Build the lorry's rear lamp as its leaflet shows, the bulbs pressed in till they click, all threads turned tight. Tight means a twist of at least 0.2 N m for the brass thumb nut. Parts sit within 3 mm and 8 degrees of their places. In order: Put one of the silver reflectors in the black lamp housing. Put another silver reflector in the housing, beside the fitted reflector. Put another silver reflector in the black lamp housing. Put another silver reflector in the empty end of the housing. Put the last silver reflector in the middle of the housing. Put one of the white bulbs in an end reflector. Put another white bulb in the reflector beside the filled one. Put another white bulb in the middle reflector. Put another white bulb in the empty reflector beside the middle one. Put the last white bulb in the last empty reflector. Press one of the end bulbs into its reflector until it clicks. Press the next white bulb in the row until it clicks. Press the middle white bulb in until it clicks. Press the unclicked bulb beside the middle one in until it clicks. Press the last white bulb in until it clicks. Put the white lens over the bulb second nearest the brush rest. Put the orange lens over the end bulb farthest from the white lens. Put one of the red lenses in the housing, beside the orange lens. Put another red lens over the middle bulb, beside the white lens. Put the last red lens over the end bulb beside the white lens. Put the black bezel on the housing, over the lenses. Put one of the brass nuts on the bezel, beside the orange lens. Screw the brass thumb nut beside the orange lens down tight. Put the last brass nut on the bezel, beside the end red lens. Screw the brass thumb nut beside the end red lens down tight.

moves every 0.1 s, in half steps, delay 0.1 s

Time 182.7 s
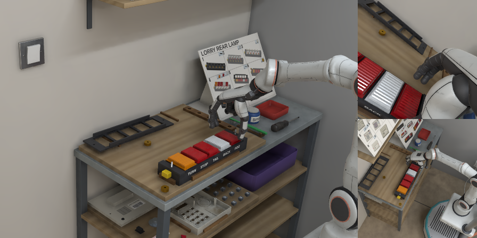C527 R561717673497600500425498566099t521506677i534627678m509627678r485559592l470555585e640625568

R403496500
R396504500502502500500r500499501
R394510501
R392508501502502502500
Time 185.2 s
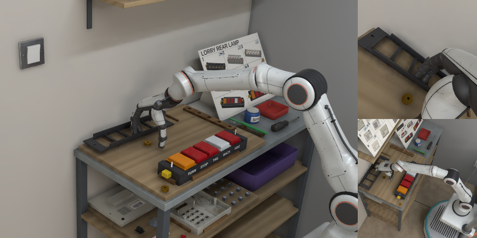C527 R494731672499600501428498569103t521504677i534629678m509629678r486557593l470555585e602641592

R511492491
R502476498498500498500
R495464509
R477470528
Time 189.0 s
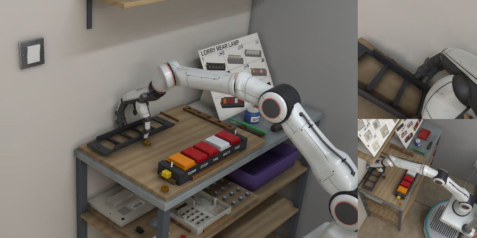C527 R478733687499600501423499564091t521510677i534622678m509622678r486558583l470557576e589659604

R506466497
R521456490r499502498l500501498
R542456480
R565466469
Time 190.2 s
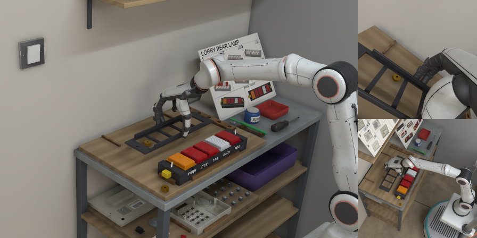C527 R515717667499600503425497566091t521509677i534622678m509622678r486561579l469559572e621630581

R571484465
R554488473498500496500
R538490482
R519494492
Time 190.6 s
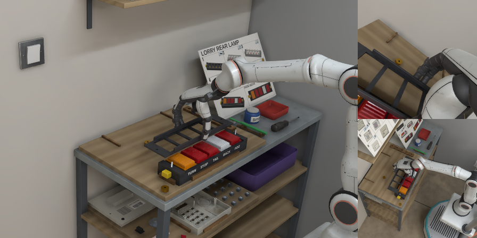C527 R531714660499600504426497567091t521509677i534622678m509622678r486561579l469559572e633626570

R506496497
hold
hold
R515498488500502498500
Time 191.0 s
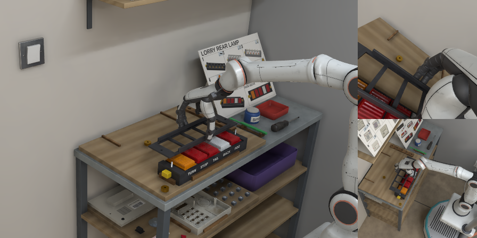C527 R533714658500600503425498567091t521509677i534622678m509622678r486561579l469559572e635626569

R528500477
R535500468
R535502468498500500500
R529506473
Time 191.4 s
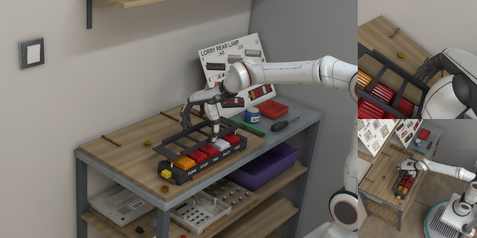C527 R538714654501600504426498567091t521509677i534622678m509622678r486561579l469559572e639625565

R522512480
R513512489
R506508495
R502502502500500498500
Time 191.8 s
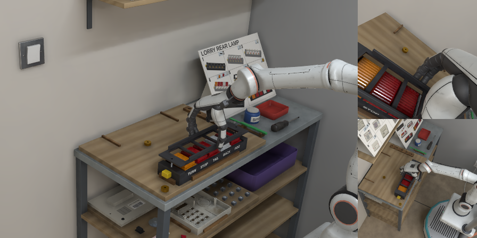C527 R542717650501600503426499567091t521509677i534622678m509622678r486561579l469559572e643625561

R502504502
R500504500
R500504498
R502502500
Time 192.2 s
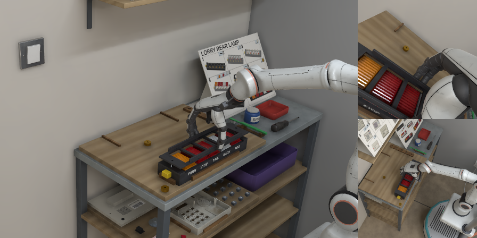C527 R542718650501600503426499567091t521509677i534622678m509622678r486561579l469559572e642625562

R502502500
hold
hold
R502498500
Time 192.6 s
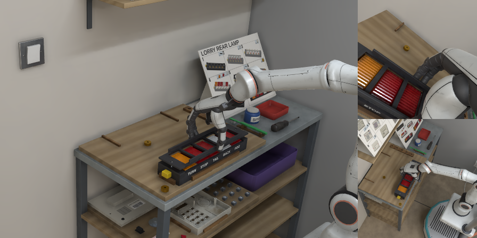C527 R542719650501600503426499567091t521509677i534622678m509622678r486561579l469559572e642625562

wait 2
R502502500
R502504498
R502504498
R502504500
hold
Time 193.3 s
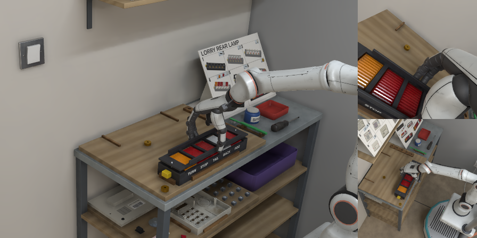C527 R542720650501600503426499567091t521509677i534622678m509622678r486561579l469559572e642625562

R504502498
R504500498
R502502500
R500506500
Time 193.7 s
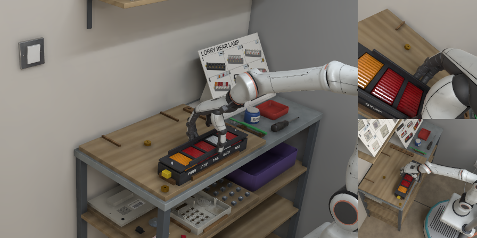C527 R543720650501600503426499567091t521510677i534622678m509622678r486561579l469559572e642625562

R500506500
R502504500
R502502500m499493500
hold
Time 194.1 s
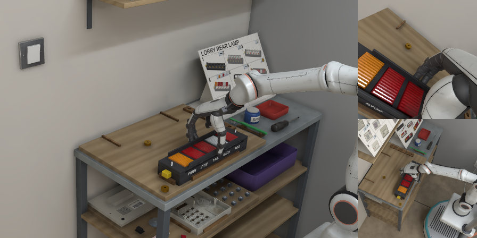C527 R542722650502600503426499567091t521509677i534622678m509622678r486561579l469559572e641625562

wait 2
R502500500t500507500i500497500m500497500
Rt500499500i501500500m500499500
Ri500501500m500501500
Rt500499500i500502500m500502500
Rt500499500i500503500m500503500
Rt500498500i500503500m500503500
Rt500496500i500503500m500503500
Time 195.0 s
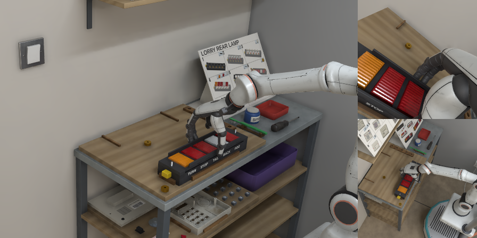C527 R542722650501600503426499567096t521507677i534624678m509625678r486561579l469559572e641625562

Rt500497500i500503500m500503500r500499502l500499502
Rt500499500r500495505l501496504
Rr500499507l501498507
Rr500499505l501499504
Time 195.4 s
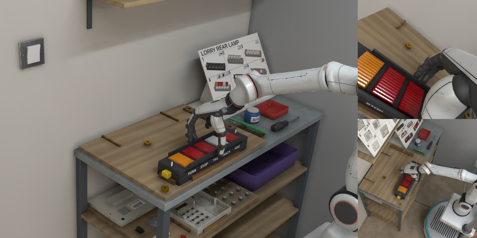C527 R542722650501600503426499567103t521504677i534628678m509628678r486559582l469557574e641625562

Rl501500503
Rr500500503l500500502
Rr500500503l500500502
Rr500500503l500500502
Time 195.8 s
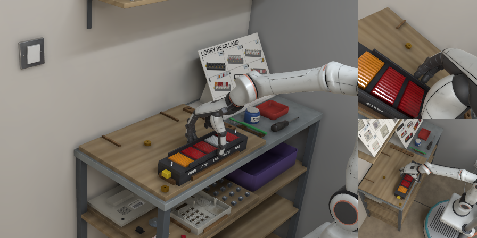C527 R542722650501600503426499567103t521504677i534628678m509628678r486558588l469556580e641625562

R502492500r500500503l501500502
R502480500r500500503l501500502
R502472500l501500503
R502472500r500499502
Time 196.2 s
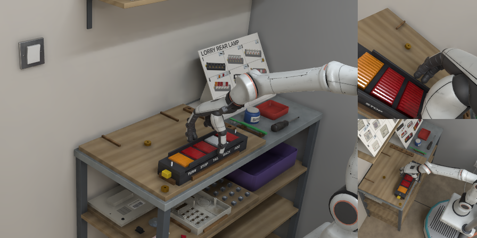C527 R543721650501600503426499567103t521504677i534628678m509628678r486558592l470556582e642625562

R502478500
hold
R500496500
hold
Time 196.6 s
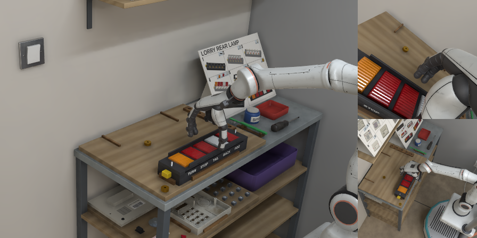C527 R543716650501600503426499567103t521504677i534628678m509628678r486557594l470556585e643625561

hold
hold
R502484500t500503500i499498500m500497500
R500468498t500508500i499492500m500492500
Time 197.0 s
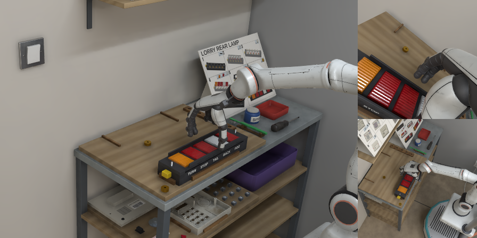C527 R542715650501600503426499567102t521505677i534628678m509628678r486557594l470556585e643625561

R495458488t500512500i500489500m500488500
R488462477t500511500i500489500m500488500
R476480460t500510500i500489500m500488500
R467502447498500500500t500510500i500488500m500488500
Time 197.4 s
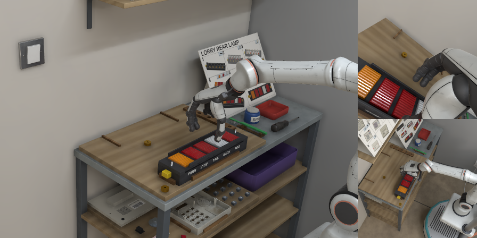C527 R540708646501600503426499567076t521517677i534615678m509614678r486557594l470556585e644625560

R462512439t500509500i500488500m500487500
R462512439498500500500t500509500i500487500m500487500
R462510439t500510500i500489500m500494500
R464510441t500510500i500494500m500495500
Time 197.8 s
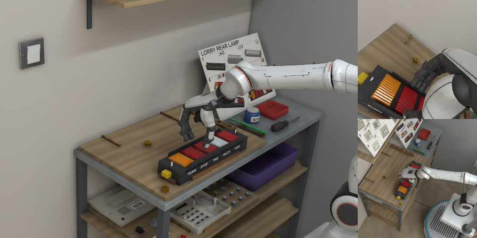C527 R531711632502600502427500568045t521531677i534597678m509597678r486557594l470556585e645625560

R464512441496498502500t500501499i500498499m500497499
R462512441t501510497i499492498m500491497r500500497l500500498
R462512439496500500500t500504500i500499500m500499500r499500500l500499500
R462512439t500501501l500500501
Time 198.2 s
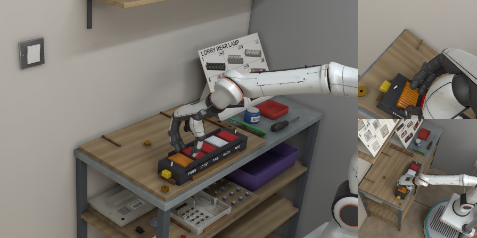C527 R523713620501600501426500567030t522539675i533590677m509590676r486557592l470556584e643625560

R464512441i501502501m500502501l500500501
R466514443t501509498i500495499m500495498r500501498l500501498
R469520447t500501500i500501500m500501500r501500500l501500500
R471526453r500500501
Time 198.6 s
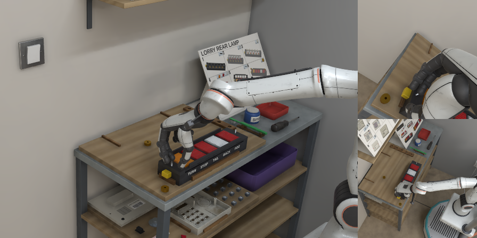C527 R515716608501600501426501568026t522543675i534590677m509590677r486557592l469556584e639625562

R476532460496498500500
R483536472i500501500
R490538485498500502500
R497534492
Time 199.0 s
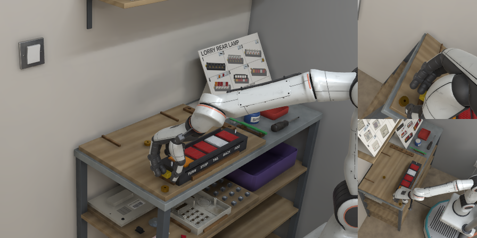C527 R510724600502600499426502567033t521539676i534594678m509594678r486557594l470555585e633625562

R502520496
hold
hold
hold
R502498502
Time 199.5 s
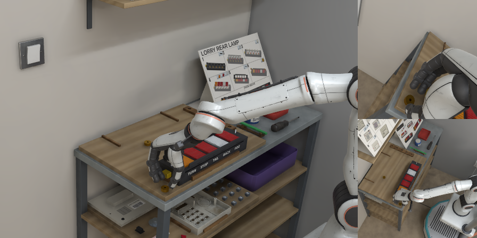C527 R509728599501600499426501567033t521539676i534594678m509594678r486557594l470555585e632626563

hold
R502498502
R502498502
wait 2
R502512502
R504526502
R504530502
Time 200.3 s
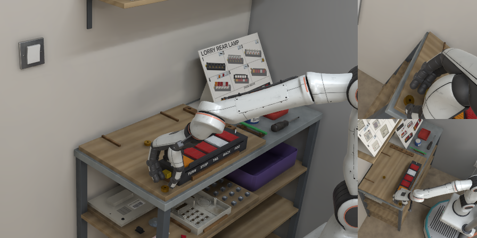C527 R509729599501600499426501567033t521539676i534594678m509594678r486557594l470555585e631626563

R502524500500500500500
R502512500
hold
hold
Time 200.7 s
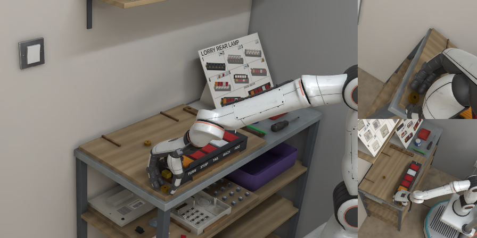C527 R509734599501600499426501567033t521539676i534594678m509594678r486557594l470555585e629626563

hold
Rt500502500i500498500m500498500
Rt500508500i500493500m500492500
Rt500511500i500489500m500488500
Rt500501500i499500500m500499500
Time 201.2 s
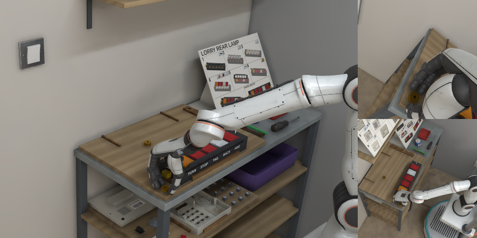C527 R509734599501600499426501567027t521542676i534591678m509591678r486557594l470555585e629626563

Rt500504499i500499499m500499499r500500498l500500498
Rt500506498r500500496l501500496
Ri500497500m500497499r500500496
Rr500500496l501501496
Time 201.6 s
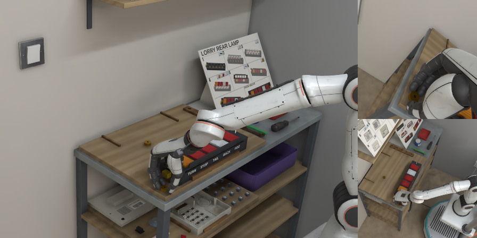C527 R509734599501600499426501567019t521547676i534587677m509587678r486557592l470556583e629626563

Rr500500496l501501496
Ri499497499m500497499r500501496
Rr500501496l500501497
R502498502r500501497l500501497
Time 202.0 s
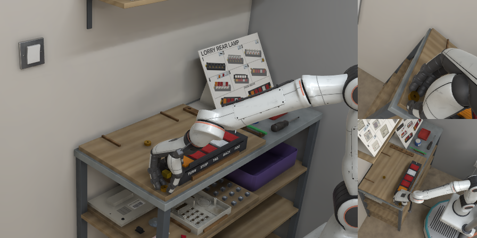C527 R509734599501600499426501567018t521547676i533587678m509587678r486557586l470557578e629626563

R502486502
R502472502t501505499r499502498l500501498
R502456504500498500500
R503444510500494500500
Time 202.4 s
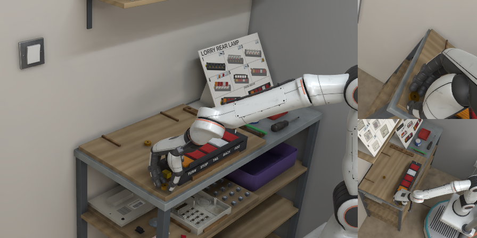C527 R510732600501600499426501567018t521547676i533587678m509587678r486558583l470558575e630626563

R507436529500486500500
R509440549500478500500
R510448563498472500500
R511462565498470500500
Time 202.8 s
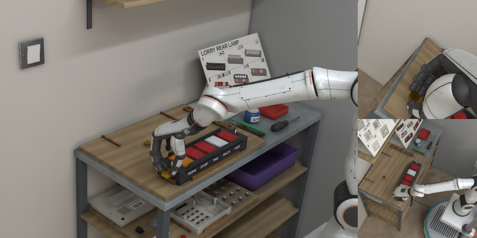C527 R510719606501600500419501559018t522547676i533587678m509586678r485559582l469559574e635625563

R510470557500474500500
R508478543500480500500
R505486526502488502500
hold
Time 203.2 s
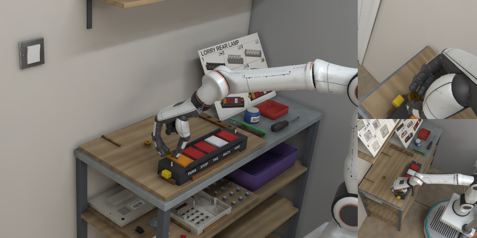C527 R512712617502600499410502543018t522547676i533587678m509586678r485559582l469559574e634625565

hold
hold
hold
hold
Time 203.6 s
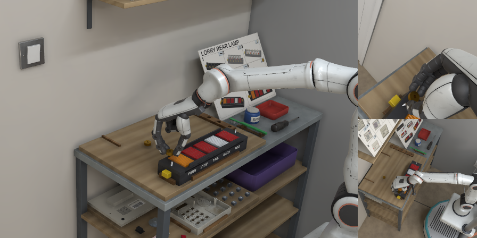C527 R512712619501600500409501541018t522547676i533587678m509586678r485559582l469559574e634625565

R504500498
hold
hold
hold
R512514497
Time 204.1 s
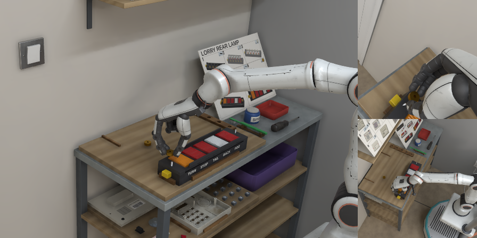C527 R512712618501600500409501541018t522547676i533587678m509586678r485559582l469559574e635625565

R518528494502500502500
R514524495
R506510497500500502500
R502506500
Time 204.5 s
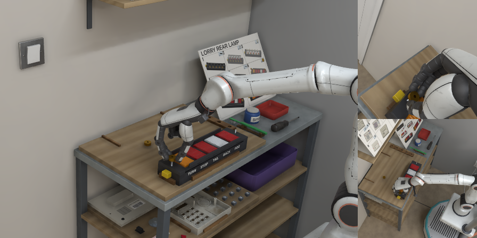C527 R514717617500600501409500541018t522547676i533587678m509586678r485559582l469559574e636625564

R502504502
R502504500
R502504500
hold
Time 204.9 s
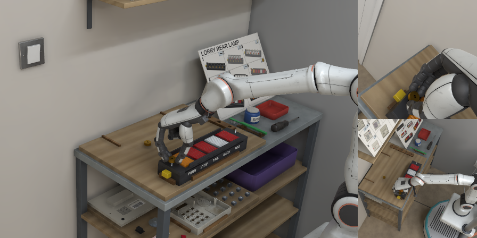C527 R514718617500600500409500541018t522547676i533587678m509586678r485559582l469559574e636625564

R502500500
R502500500t499504499i500497499r500501499
hold
hold
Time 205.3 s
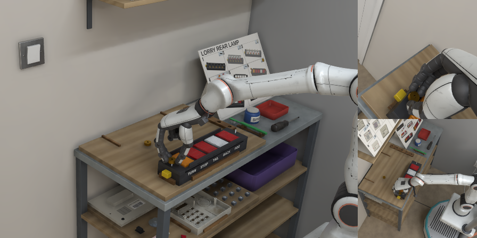C527 R514719617500600500409500541018t521547676i533586678m509586678r486560582l469559574e636625564

hold
R502502502
R502506502500502502500
R504506502500516500500
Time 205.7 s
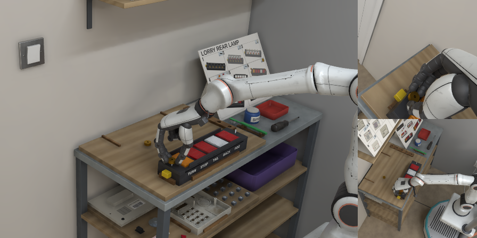C527 R514719617500600500409500541018t521547676i533586678m509586678r486560582l469559574e636625564

R502502500500530500500
R502500498500536500500
R502500498500536500500t502505499
R502502500500536500500
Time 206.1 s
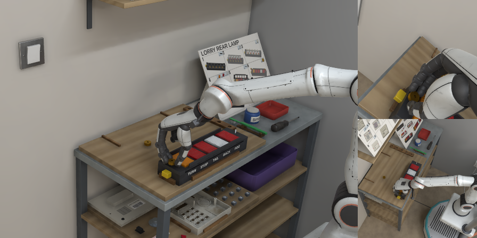C527 R514720617499600500420500560018t520547676i534586677m509587678r486560582l469559574e636625564

R502502500502534500500
R502500500502522500500
hold
hold
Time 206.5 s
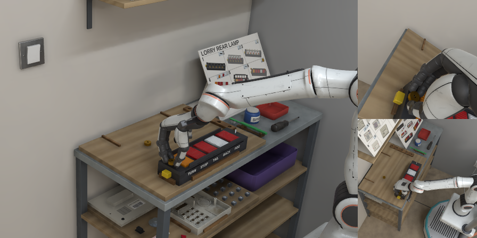C527 R514720617499600500434499575018t521547676i534586677m509587678r486560582l469559574e634625563

Rt501504499i500499500m500498500
Rt500501500m500499500
Rt500499500i500501500m500501500
Rt500499500i500501500
R502500500t500498500i500502500m500502500
Rt500497500i500503500m500503500
Rt500497500i500503500m500503500
Rt500497500r500498503l501498503
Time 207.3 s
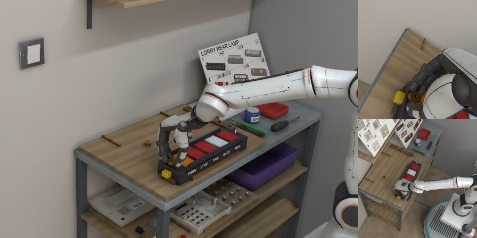C527 R514721617499600501434499575025t520544676i534589678m509590678r486560582l469559574e634625564

Rt501498500i500502500m500502500r500496505l500498505
Rm500501500r500498509
hold
Rr500501505l501500502
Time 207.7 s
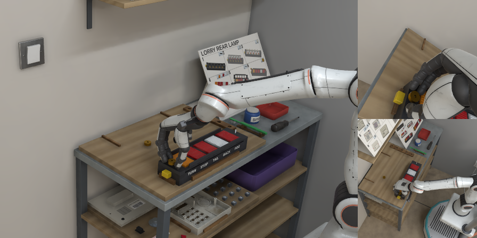C527 R514721617499600501434499575029t521541676i534591678m509592678r486557588l469556578e634625564

Rr500500503l501500502
Rl501500502
Rl500500502
R504498504500498500500r500500501l500500502
R512498523498488498500l500500502
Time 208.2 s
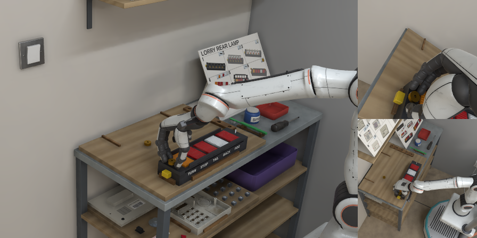C527 R514721617499600501434499575029t521541676i534592678m509592678r486557593l469556581e634625564

R518496538498480498500l501500502
R503496526498486500500
R482498500l501499501
R468498477
